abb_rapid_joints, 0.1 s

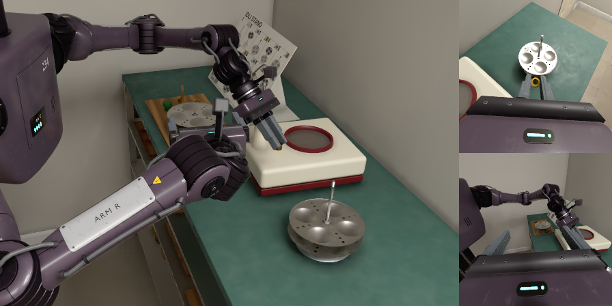R joints 61 47 -43 95 -62 54 -130, 472 -49 367, -26 96 -9, 96 26 2, 110. L joints 69 55 -60 103 -58 -15 -88, 625 159 215, 60 -39 -70, -54 -84 0, 18. Torso joints 705. Base. Camera 574 -922 837, -5 85 -52, 100 8 4
T_ROB_R: MoveAbsJ [60.9,47.5,-42.8,95.3,-62.0,54.2,-130.2], vmax, fine, tool0;
T_ROB_R: g_MoveTo 110.0;
T_ROB_L: MoveAbsJ [68.8,55.0,-60.3,102.6,-57.7,-15.5,-87.6], vmax, fine, tool0;
T_ROB_L: g_MoveTo 17.6;
Set_torso [704.9];
Set_base [0.0,0.0,0.0];

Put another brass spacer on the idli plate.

T_ROB_R: MoveAbsJ [60.8,47.5,-42.7,95.4,-61.9,54.2,-130.1], vmax, fine, tool0;
T_ROB_L: MoveAbsJ [71.9,44.5,-62.2,93.9,-58.4,-23.2,-84.0], vmax, fine, tool0;
T_ROB_L: g_MoveTo 0.0;
